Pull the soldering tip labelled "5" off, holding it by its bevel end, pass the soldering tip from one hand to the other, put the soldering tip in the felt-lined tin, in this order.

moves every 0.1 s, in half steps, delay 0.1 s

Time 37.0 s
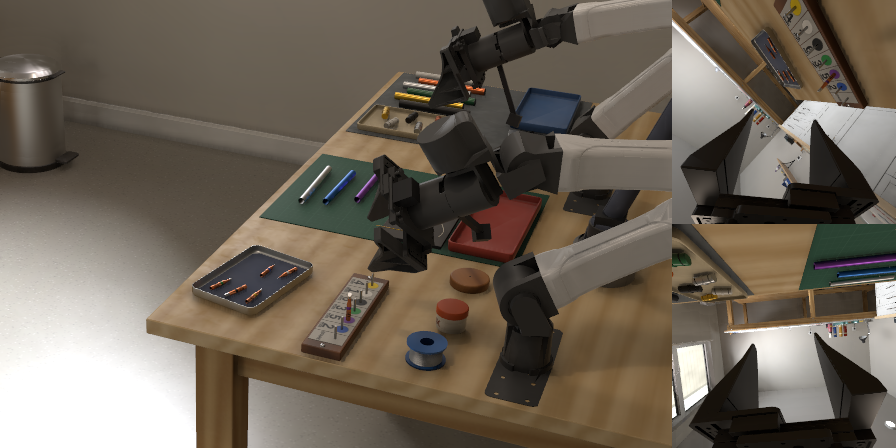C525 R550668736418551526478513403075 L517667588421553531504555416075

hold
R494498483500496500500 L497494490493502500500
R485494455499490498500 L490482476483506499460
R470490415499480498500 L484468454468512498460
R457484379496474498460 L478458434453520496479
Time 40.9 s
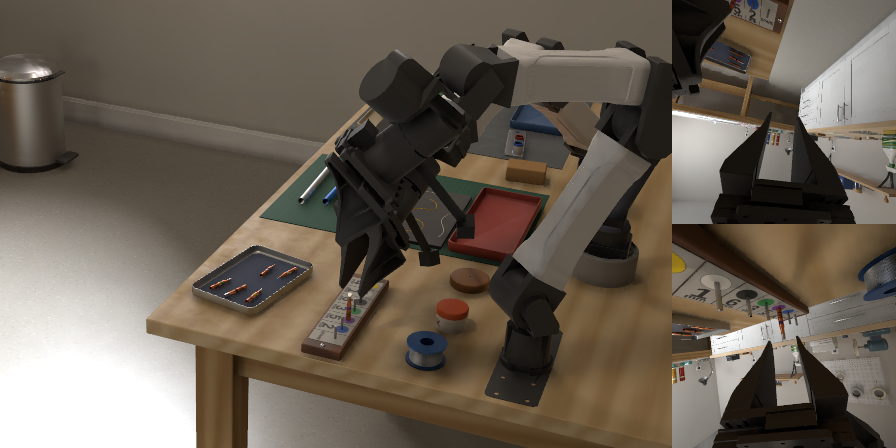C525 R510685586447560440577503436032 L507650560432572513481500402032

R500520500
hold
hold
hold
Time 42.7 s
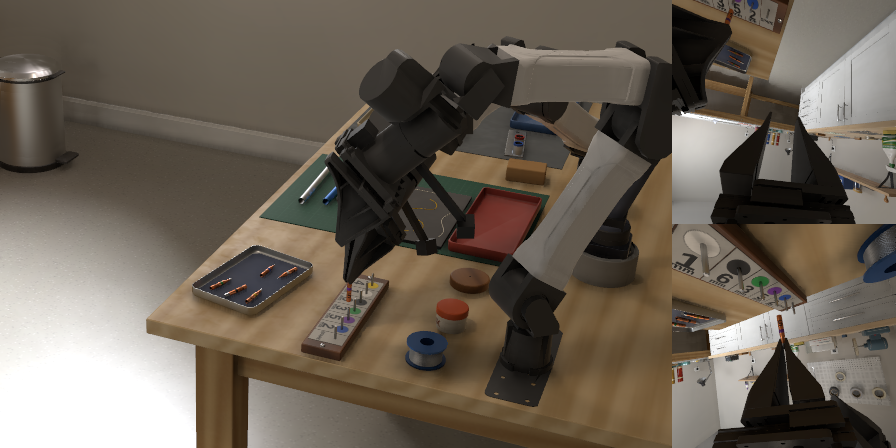C525 R509677585448561440577503436004 L507650560432572513481500402032

R507494538495526468500
R507500550487540456500
R507502559480550444500
R512504563478558436500
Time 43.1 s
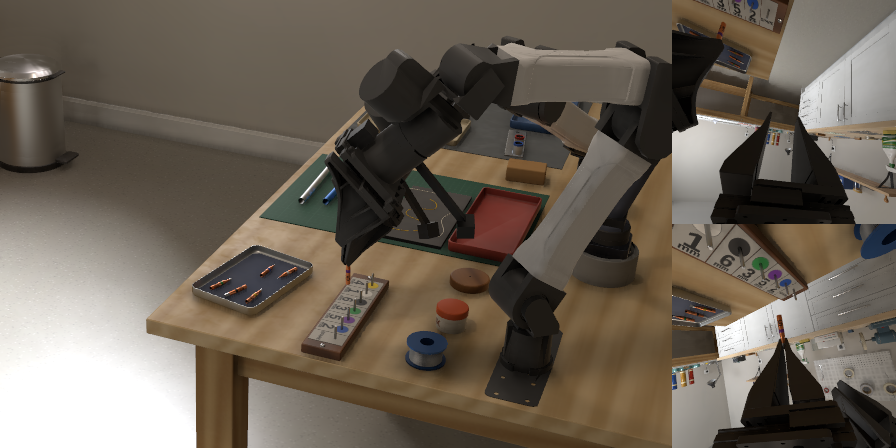C525 R508673589448563443570493428004 L507650560432572513481500402032

R514492562471562433500
R515480556470564434500 L502502503499502498500
R519488559469566430500 L505504516498512501500
R519488559467566431500 L506508534496522505500
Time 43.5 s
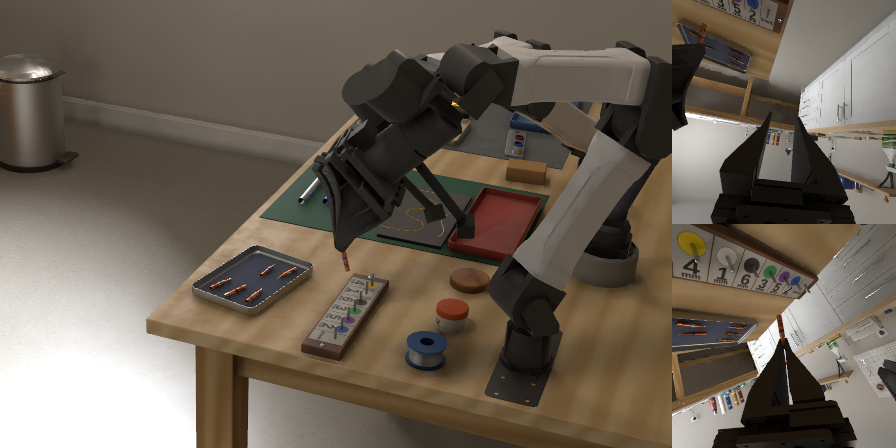C525 R507673598451571449542468415004 L507650560432572513480500402032

R519482559467566431500 L512512558495538508500
R518486557467566431500 L512514582494552513500
R515484552466566432500 L512514598493562516500
R514476550465566435500 L510514606493568519500
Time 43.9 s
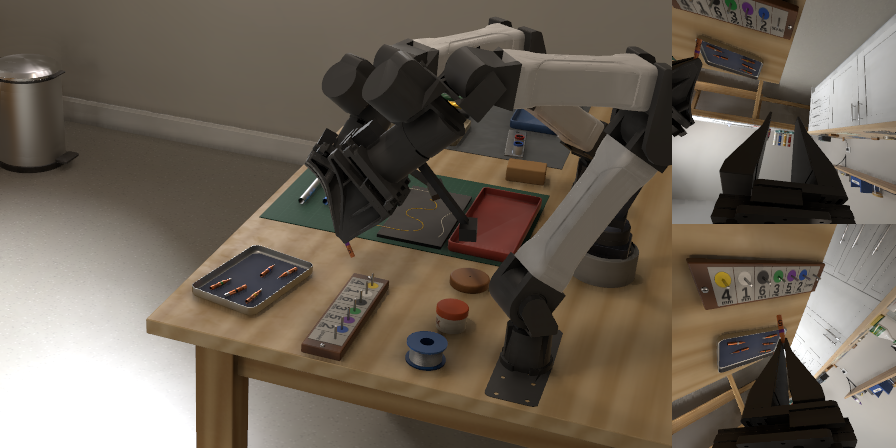C525 R507671608458578453503450414004 L509652568433571523464497407032

R514478550466566432500 L510512609494570520500
R513476548467566434500 L509510607493570523500
R510470548465566435500 L508508605493570523500
R514474546465564435500 L508508605493568523500
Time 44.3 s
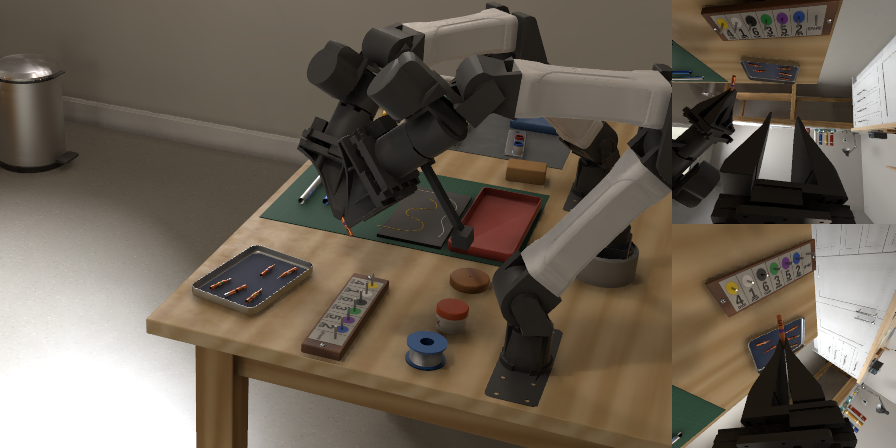C525 R507669617467582453463443427004 L512655585440567543435491424032

R513476541468558440500 L508510605493568523500
R511476533470552446500 L506512606496566524500
R506478525476544456500 L497520603496558521500
R506482517479534466500 L486526597498546520500
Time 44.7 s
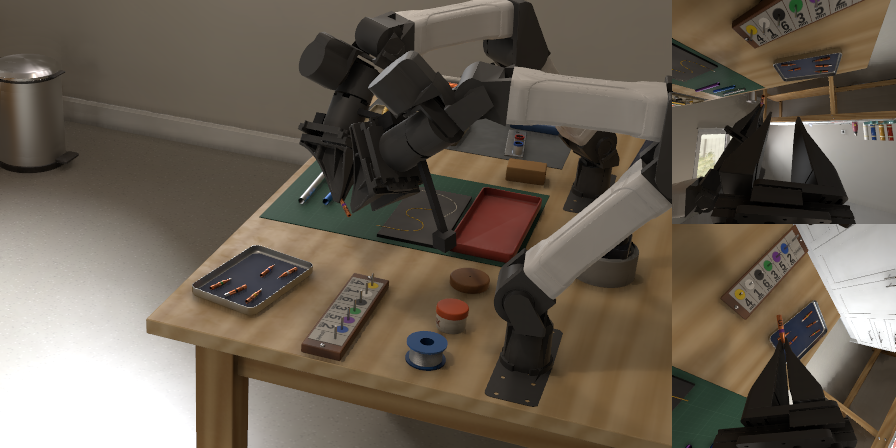C525 R508667624475583450431449449004 L515658600453565559415484450032

R507484508485522476500 L475524578499530517500
L469518556
L469506533
hold
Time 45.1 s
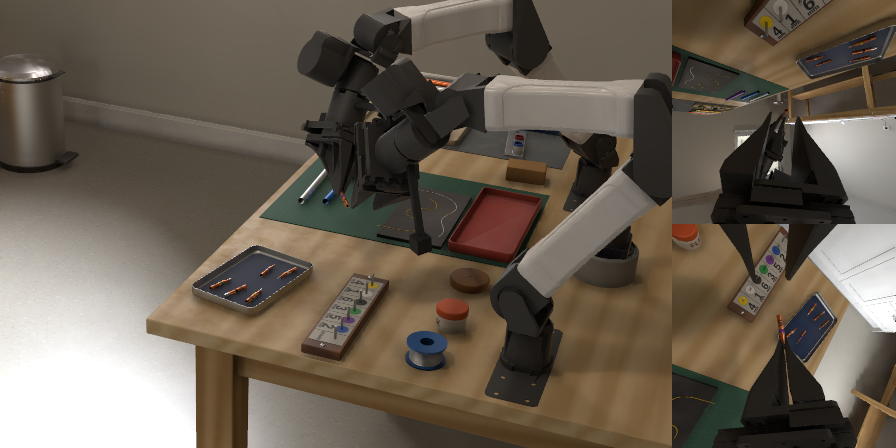C525 R508666626479583448421454460004 L514664611462564566408480466032

hold
R504492500498502497500
hold
hold
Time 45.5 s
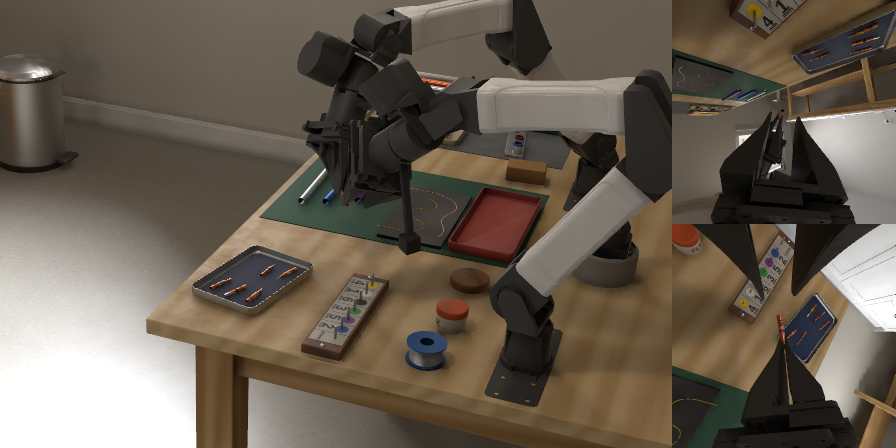C525 R508666626479582447420455461004 L512663613460563567409477466032

L494500501504500491500
L494500501506502482492
L495498503510506470500
L503500505513510459500
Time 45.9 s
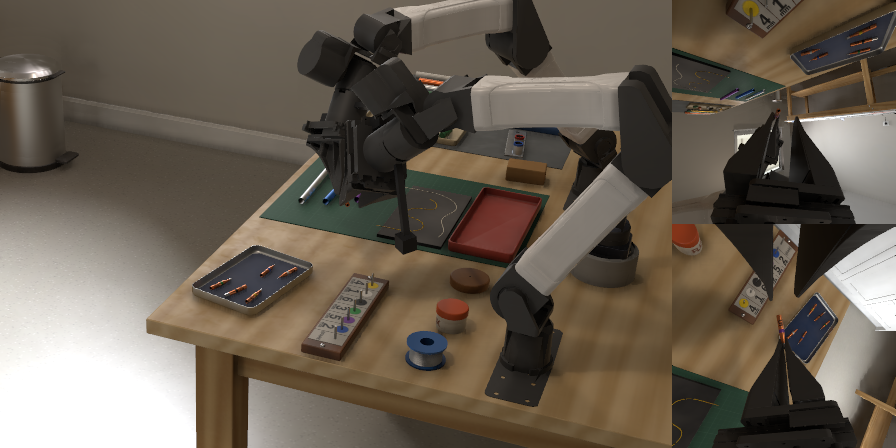C525 R508666626479583448420455461004 L510663612461563567408481465024

L509504511515516451500
L515506517517518447500
L517506525517520447500
L517504532517520447500
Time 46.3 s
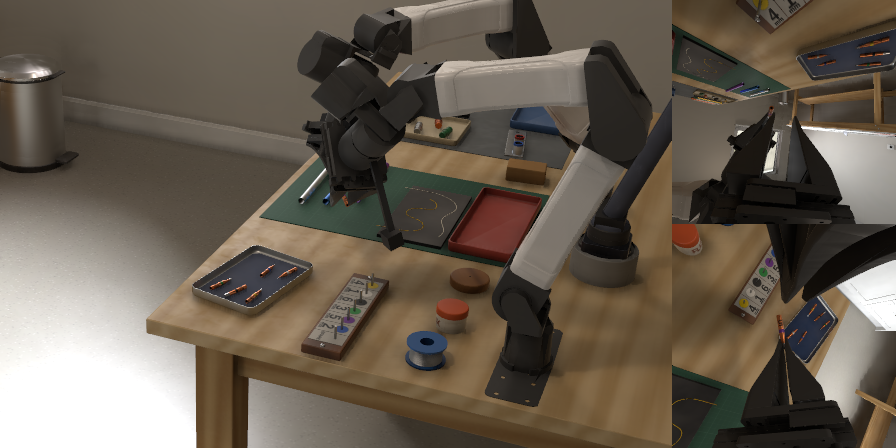C525 R508666626479583448420455461004 L507664613478566572405503468024

L515506536514518454500
L515508536512514462500
L514512531508508474500
L511512526
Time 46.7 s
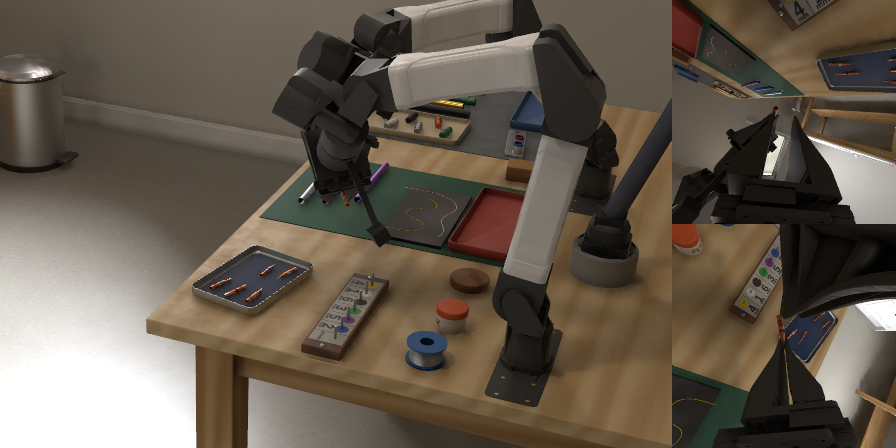C525 R508666626479583448419455461004 L508665618495564576406523475024

R503492498 L510508520
L506504513503500493500
hold
hold
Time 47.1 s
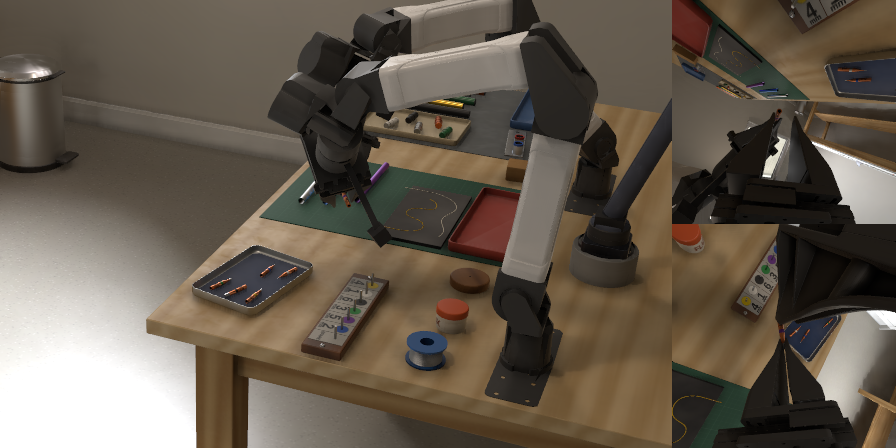C525 R509666626480583449419457461004 L509666620498564577407526476024

L499498505
L499498505502500499476
hold
hold
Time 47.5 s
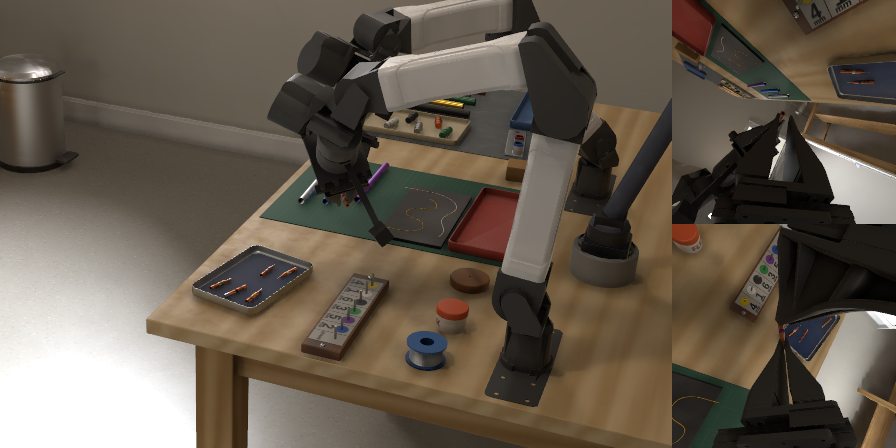C525 R508666626479583449419456461004 L510666621500563577407528477006

hold
hold
hold
R504490495495498499526
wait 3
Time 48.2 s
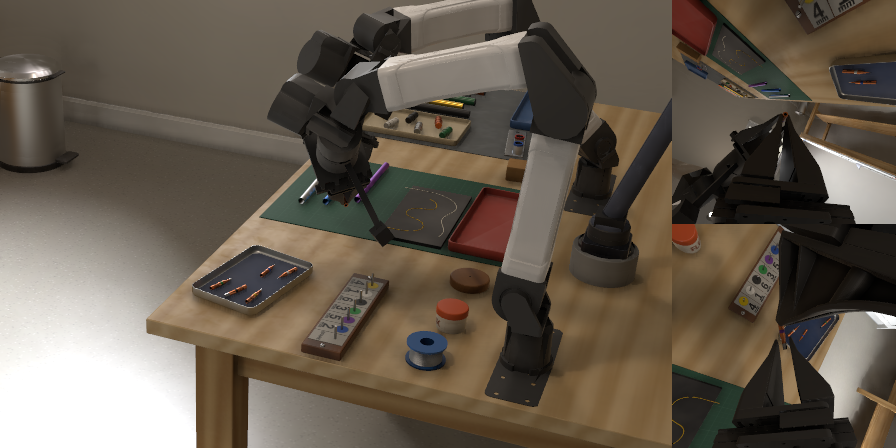C525 R508666626480583448419456462030 L509666621500563577407528477005

R505482504
R509466515498500501500
R512450535498502501500 L489504497499494503500
R510442562500506500500 L479508496495484503500
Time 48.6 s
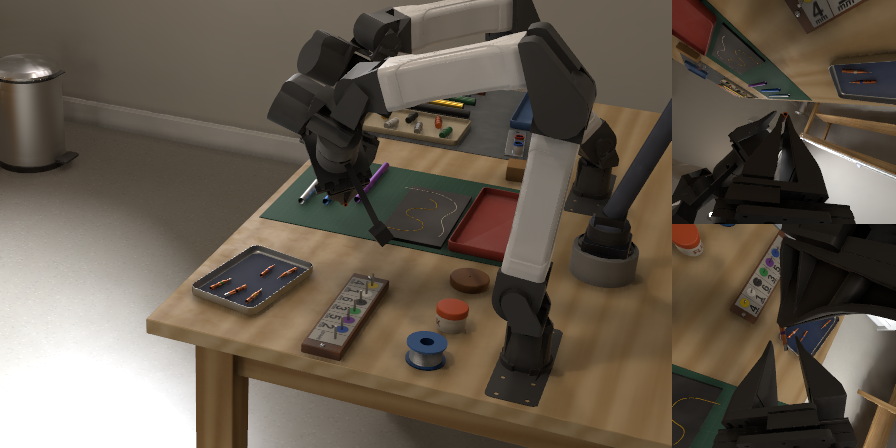C525 R508664627479582447419455462030 L509666621499563577407528477005

R500452589499512498500 L465516493489472505500
R489472609500518496500 L451522488481458504500
R479488620500522496500 L436528483478446506500
R474496619501524497500 L427530479474440507500
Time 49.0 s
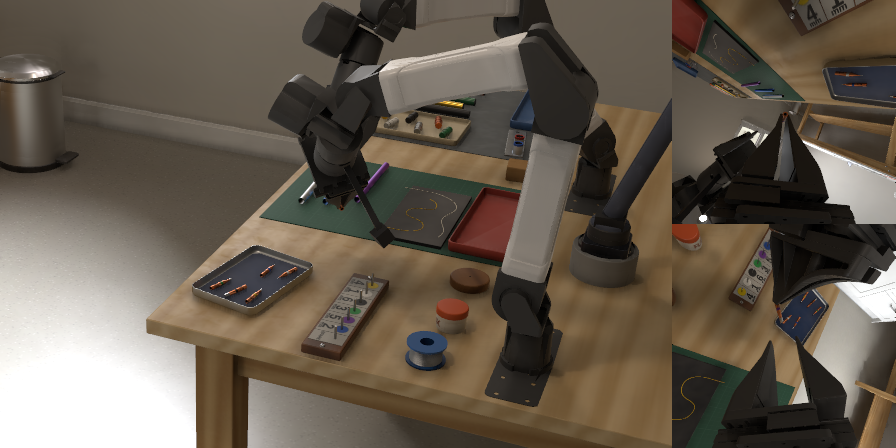C525 R507657640475582449416455469030 L507669620492567574410527466005

R473496605500520500500 L421530478473434509500
R475492586498516501500 L418530477473432509500
R480492556498510504500 L419532474473430509500
R490492530 L419532474472430508500
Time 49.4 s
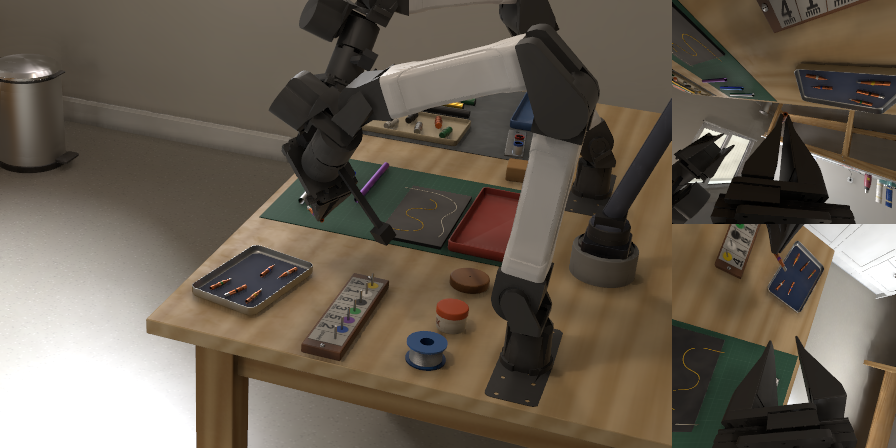C525 R502658657470583453412457479030 L498673618473575560421519441005

R496492509 L421534473473430509500
L420540472473430509500
R498490497498498504500 L424550471476434510500
L430566473478438511500
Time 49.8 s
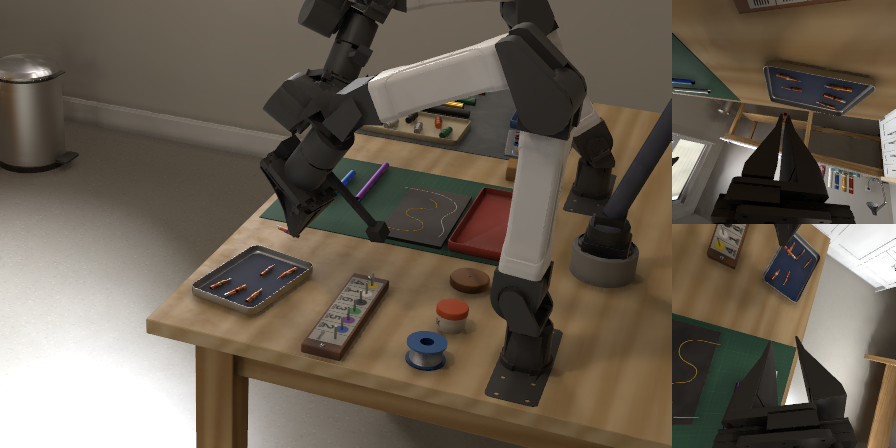C525 R502658659470583454412457481030 L489679615458581540441509420005

L440568478483448510500
L453560484487460510500
L463540490492472510500
hold
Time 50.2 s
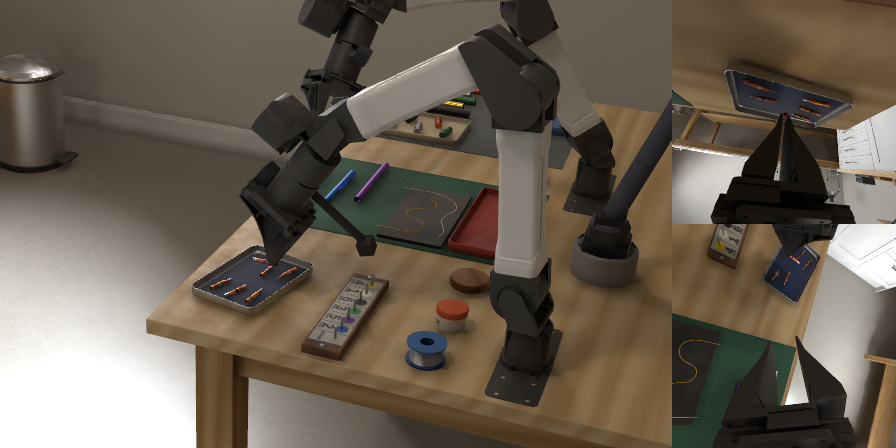C525 R502658659470583453412457481030 L484689612451584523459500409005

hold
hold
L491500501
hold
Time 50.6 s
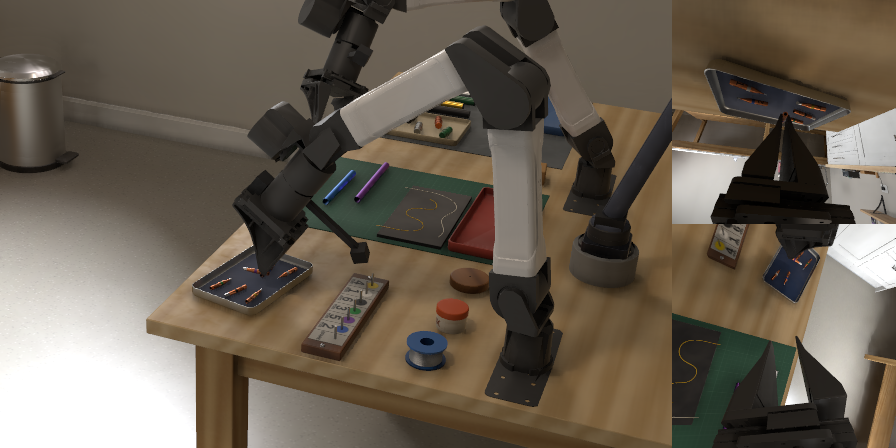C525 R502658659470583453412457481030 L481691611447583518465498406005

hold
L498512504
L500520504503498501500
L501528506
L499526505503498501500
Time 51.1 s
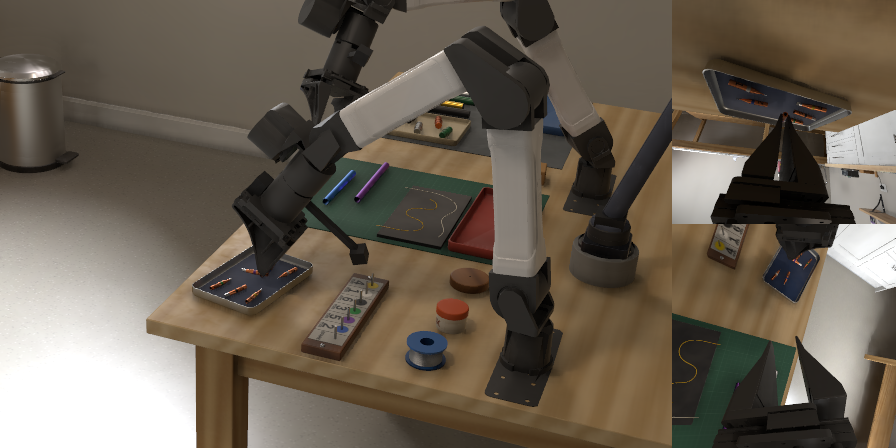C525 R502658659470583453412457481030 L481693611447583518465498406005

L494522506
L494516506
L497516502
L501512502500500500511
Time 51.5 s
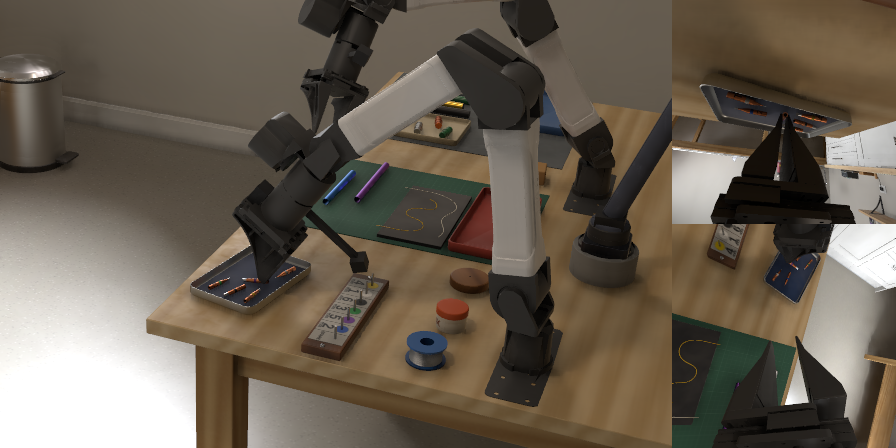C525 R502658659470583453412457481030 L481696612446582518465498406006

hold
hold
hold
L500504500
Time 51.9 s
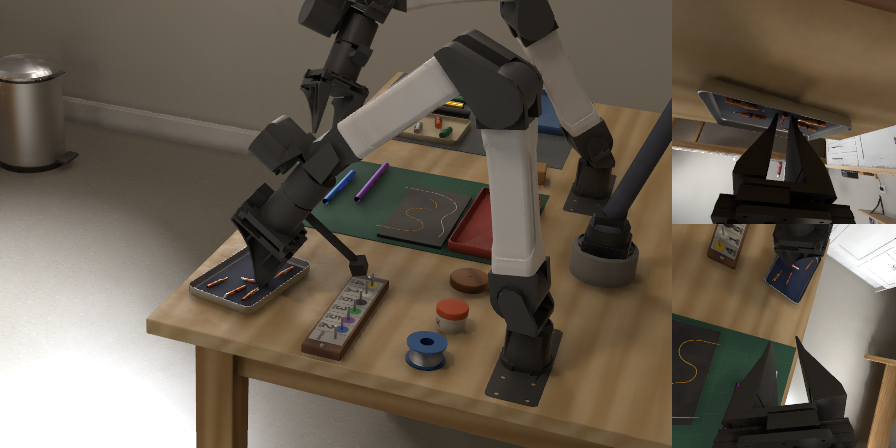C525 R502658659470583453412457481030 L481697612446582518465498406017

hold
hold
L501486502
L503466501
L512440497501498502500
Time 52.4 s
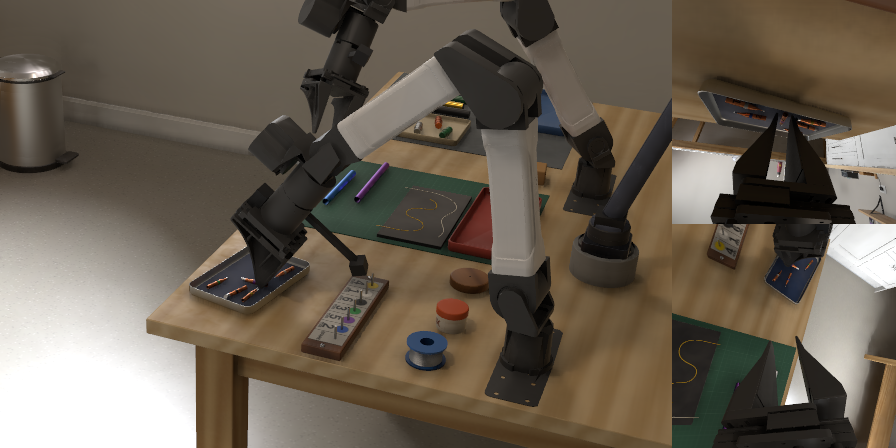C525 R502658659470583453412457481030 L481696612446582518465498406017

L527420491502498503500
L548414483504498502500
L563414476503496501500
L571420474503496501500
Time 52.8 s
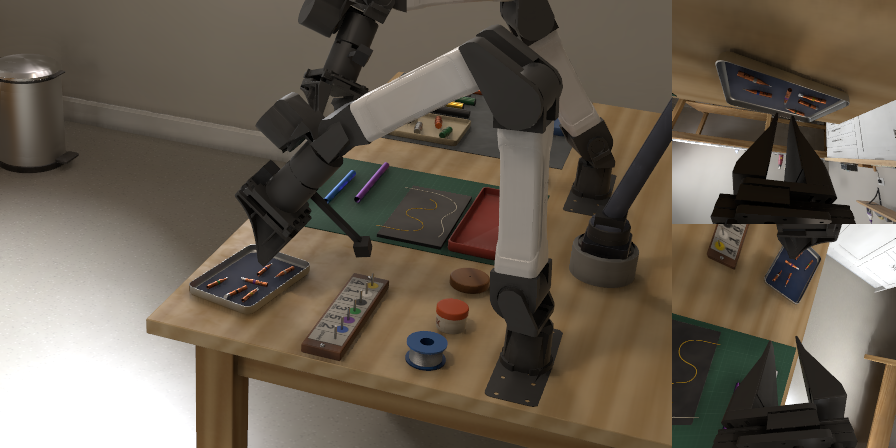C525 R502658659470583453412457481030 L482683612442579521466499406017

L572432473500496500500
L565448472499494498500
L553462475498494497500
L537480480
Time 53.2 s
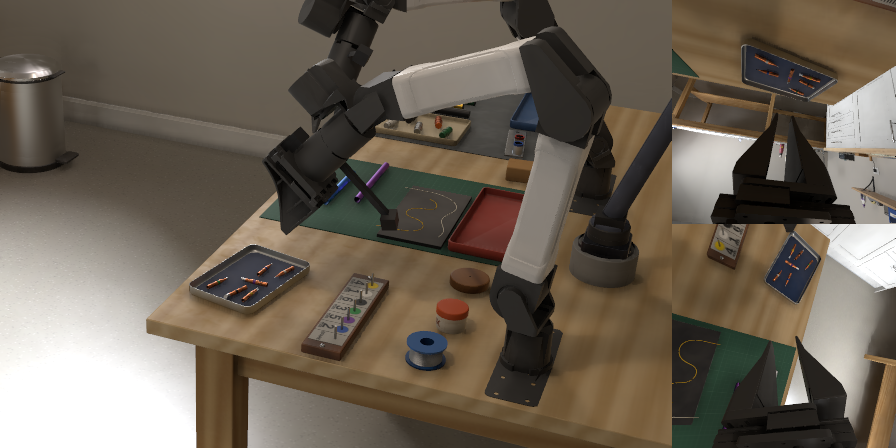C525 R502658659470583453412457481030 L491671609438575522466500406017

L525494487497496495500
hold
hold
hold
